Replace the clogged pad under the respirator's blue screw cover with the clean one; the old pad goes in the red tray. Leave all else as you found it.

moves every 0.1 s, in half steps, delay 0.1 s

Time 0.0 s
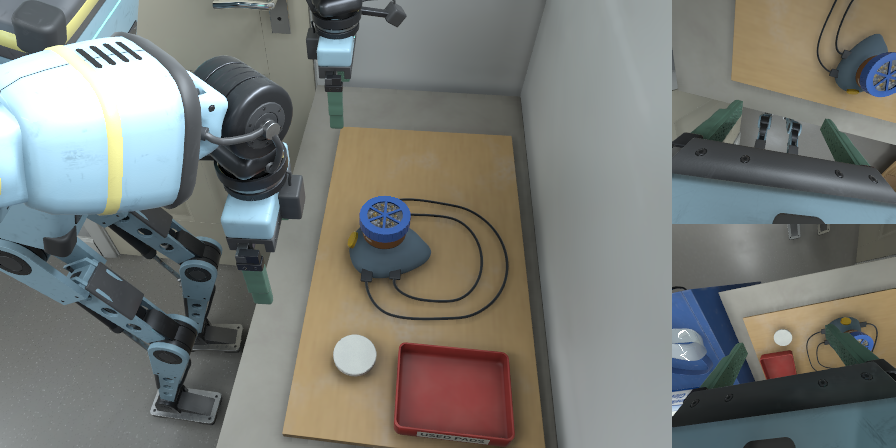C551 R475628342500600499509501600110e418547296 L495637426501600500491500400110e467545487

hold
R500500498
R501498494500504500500
R502494488502508498500
R503490479502514498500
R502486469503520495500
R502482461505526495500
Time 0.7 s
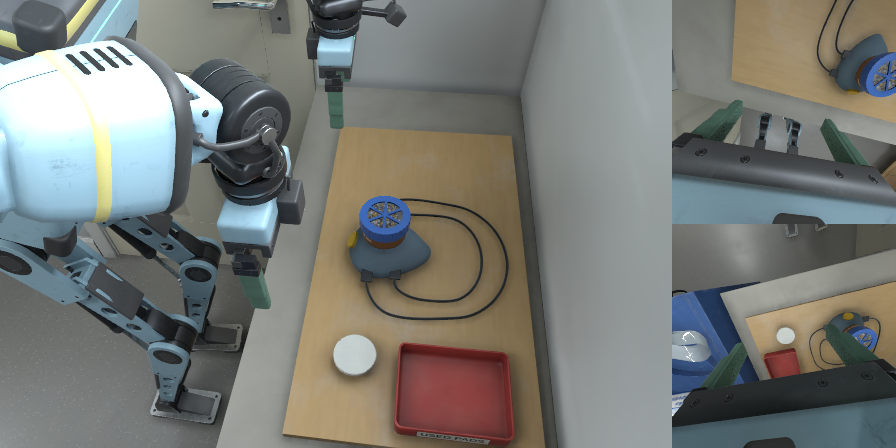C551 R475627338502600500517499598110e414548294 L495637426501600500491500400110e467545487

R501480455507530495500e458508478
R501480451509534495500e454510478
R498480448511538494500e450520473
R494482444514542496500e445530470
R491482443518544495500e443534470
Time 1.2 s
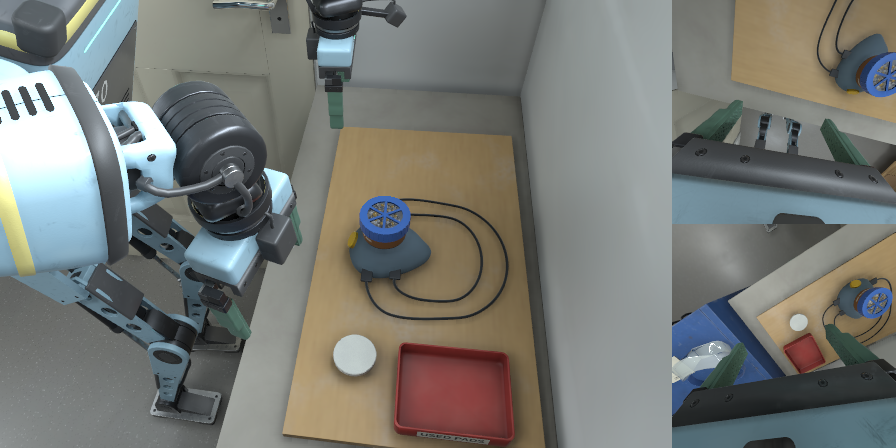C551 R475622327508599507544491589110e404551288 L495637427500600500491500400110e467545487

R492488447520546497500
R491492451522546497500
R489500455526544498500
R492504463531542502500e460566476
R496510472533540503500
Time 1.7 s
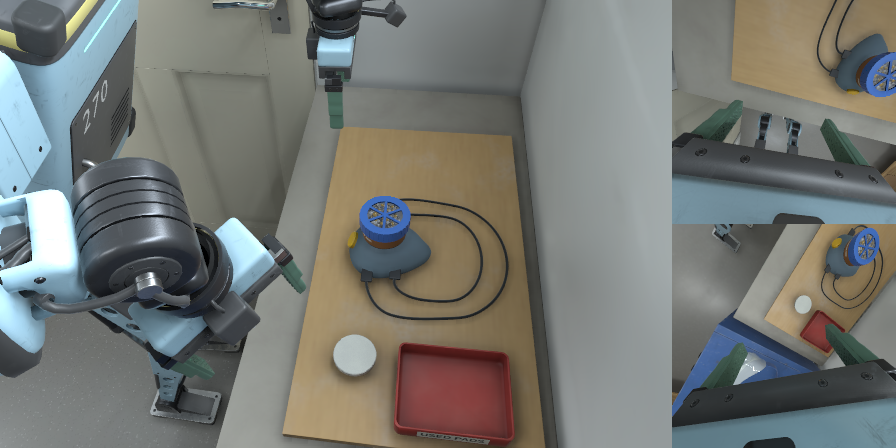C551 R473619313517596522576473559110e389565279 L495637427500600500491500400110e467545487

R500514484533538505500
R503516495535534507500e490578485
R511520506538530509500e498586488
R517520518536524511500
R521518529534518513500e528580498
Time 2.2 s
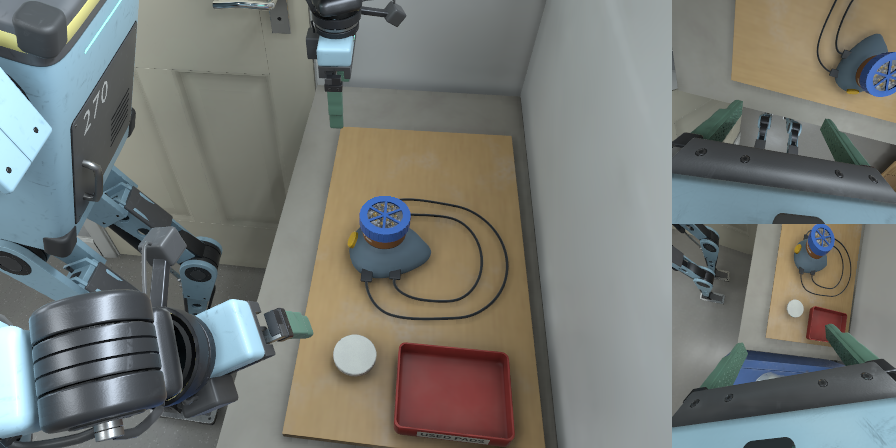C551 R474623309524586546592465518110e385586275 L495637426501600500491500400110e467545487

R524518539534514513500e533566503
R529508548532512513500e541560506
R531508556529506516500e552558510
R533502560525502517500e557550514
R533496562522500515500e557540516
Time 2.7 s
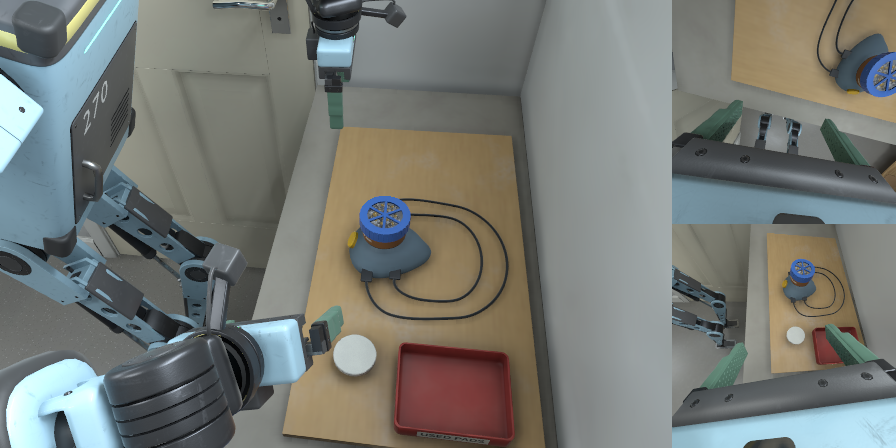C551 R481627321520571567597476497110e395606276 L495638426500600500491500400110e467545487

R530496564518498515500e559532517
R526490565514494514500e560526519
R523486559512494512500e556518520
R521488558510494511500e552512521
R518488552506494511500e547506519
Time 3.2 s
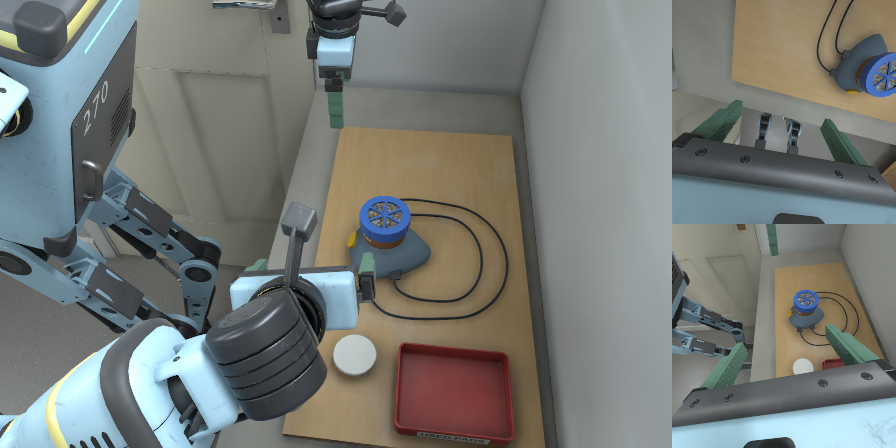C551 R489625340507560579600492497110e414615282 L495637426501600500491500400110e466545487

R513486545503494510500e541502518
R510488539503496508500e535502515
R509490531503496506500e526500512
R506494523e520500509
R504494514500498502500e513498506
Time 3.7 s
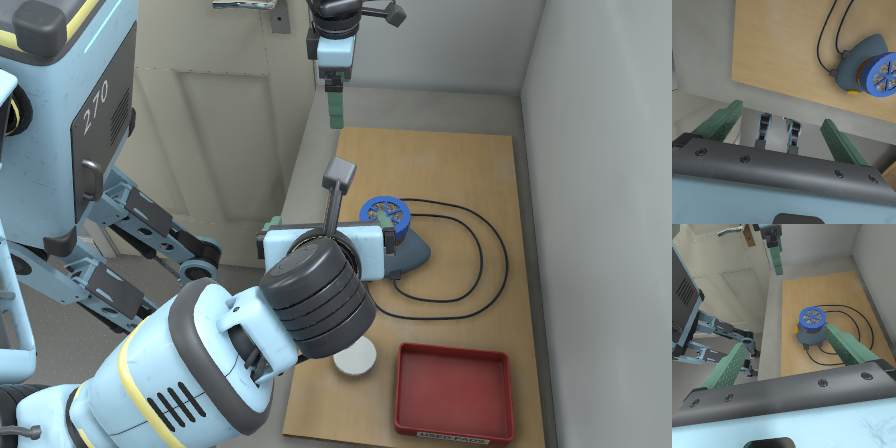C551 R492622351499558581600499502110e423615286 L495637426501600500491500400110e466545487

R501498506
hold
hold
hold
B500498501
B499494502
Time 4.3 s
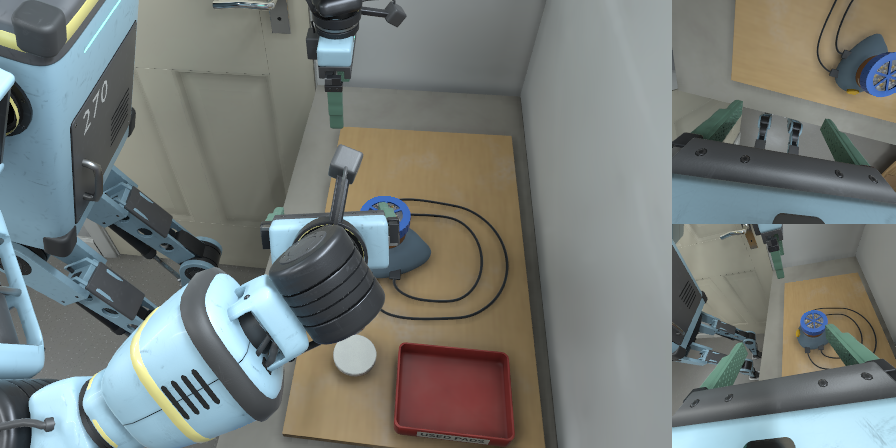C551 R493621352498558581600500502110e424615286 L495637426501600500491500400110e466545487

B497487505
B496481507
B495475509
B495471510
B494468512
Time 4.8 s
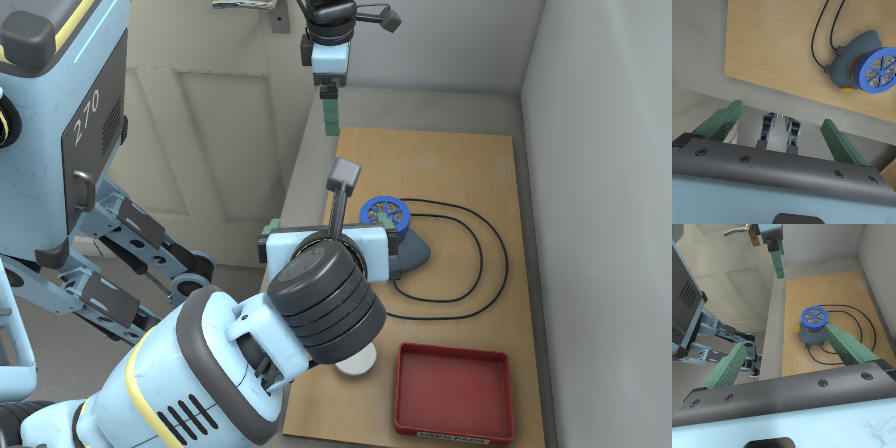C551 R491621346496558581600500505110e425615277 L492637420501600500493500400110e461545479

B494467513
B493466513
B493466512
B494468512
B495471511
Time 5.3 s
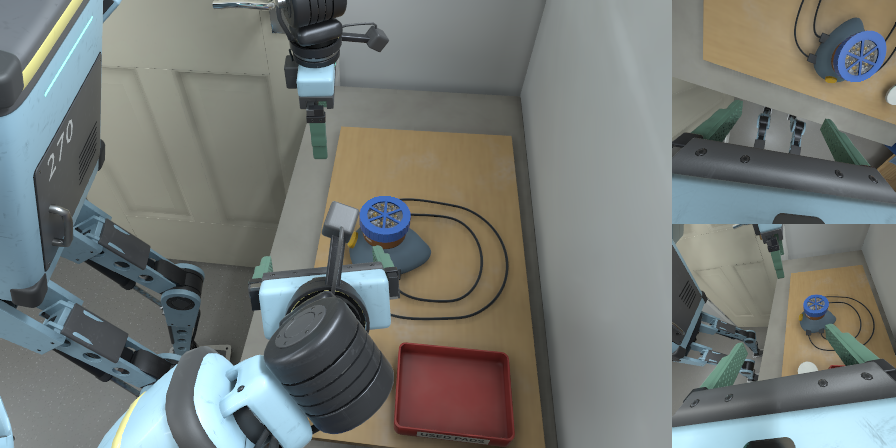C551 R490621334493558581600500509110e426615264 L488637408501600500498500400110e455545467

B495475509
B496481507
B498487505
B499492503
hold
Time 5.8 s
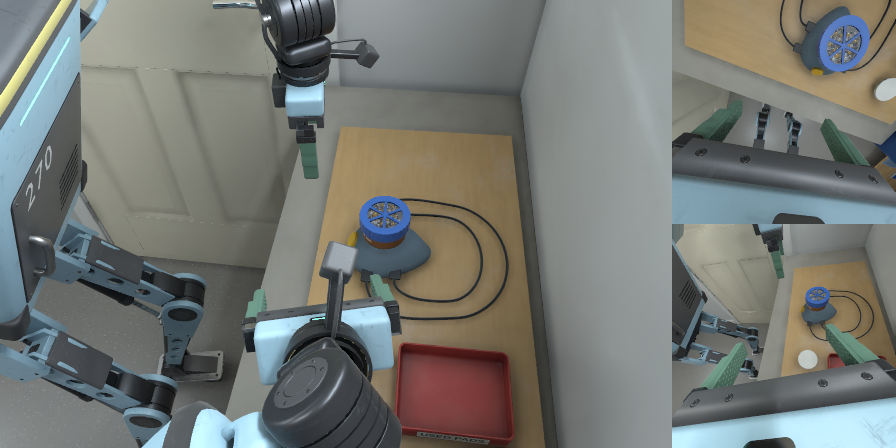C551 R489621325490558581599500512110e428615254 L484637399501600500501500400110e450545457

hold
hold
hold
hold
hold
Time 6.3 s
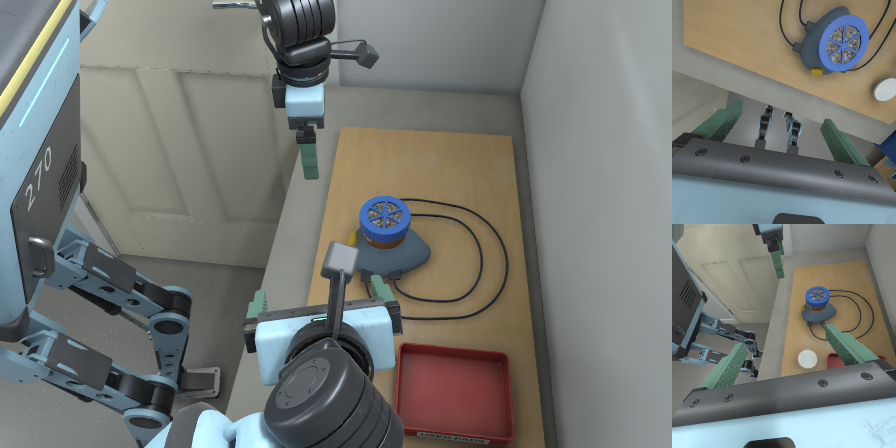C551 R489621325490558581599500512110e428615253 L484637399501600500501500400110e450545457

R509512519500504500460 L511504492500506500485e512518502
R518524540498508500460 L524508484500514500500e524536500
R527540559498512500460 L537516476500522500500
R533548572498514500471 L546518471500526500500
R536556576496518501500 L550520466500530500500
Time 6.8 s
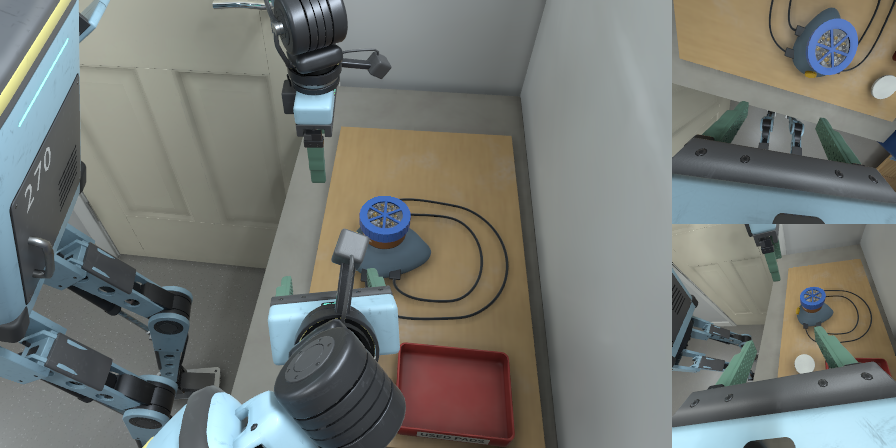C551 R493626333494559581600500507074e430617256 L489639396500600500491500400095e454551456

R535560574496520501500 L551520464498532500500
R530568566498518500500 L552522466500532500500
R526570553498514500500 L552520466500532500500
R519560534498510500500 L550520466500528498500
R511542521498508498500 L544518469500526498500
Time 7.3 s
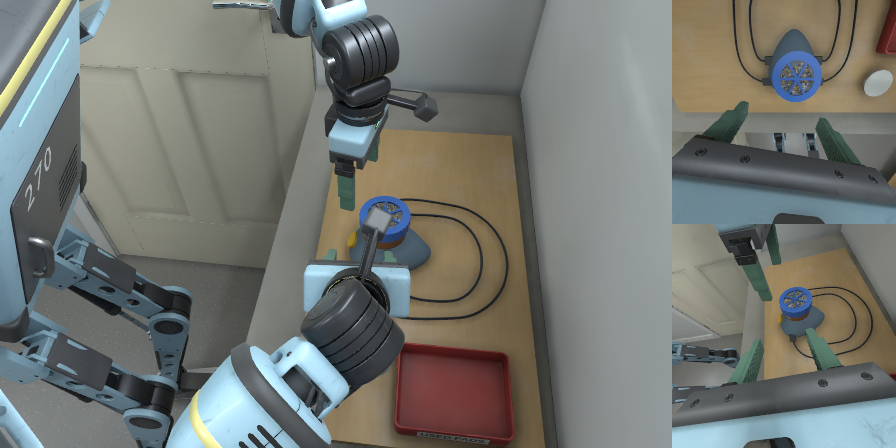C551 R502645352507561579600501491060e437627266 L505645386499600500460500408095e462567443

R503522510 L533512477500520500500
L522508485500514500500
L511504492
hold
hold
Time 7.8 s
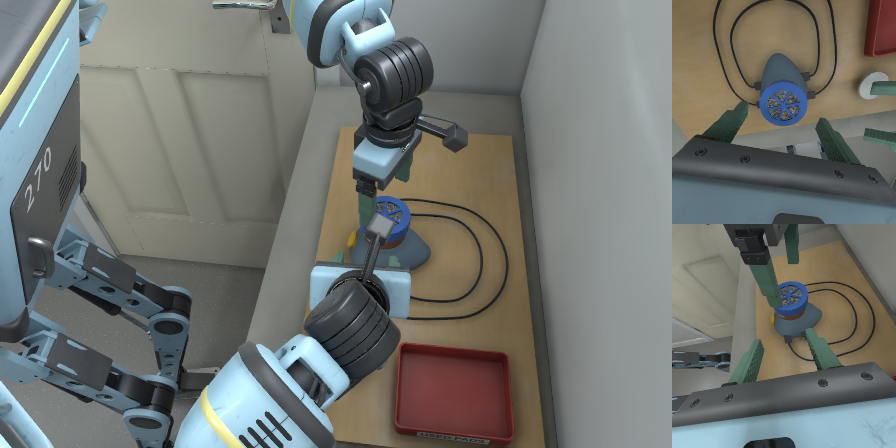C551 R503649354509561578599500488060e436628266 L511648381499600500448500415095e463573438

hold
hold
Re503486493
Re506468485
R502498500e508458483
R502498500e508456485
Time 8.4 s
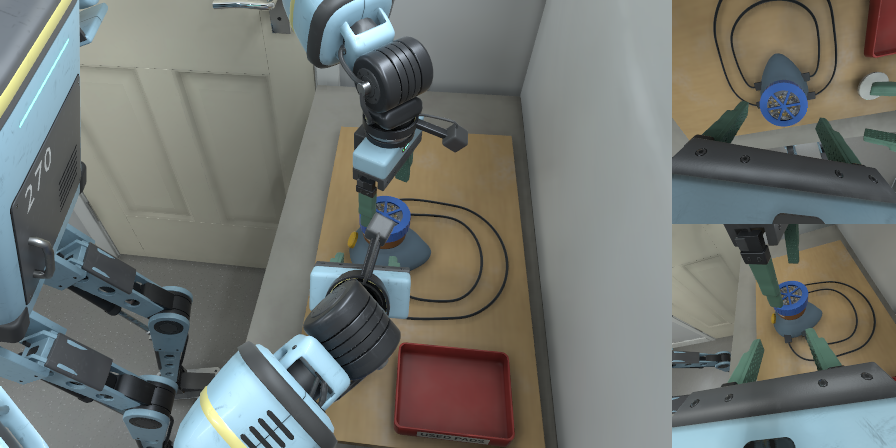C551 R503649354509562578599500489060e437623264 L511648381500600500448500415095e463572438

Re508456487
Re506456489
Re507458491
Re507458493
Re507460495
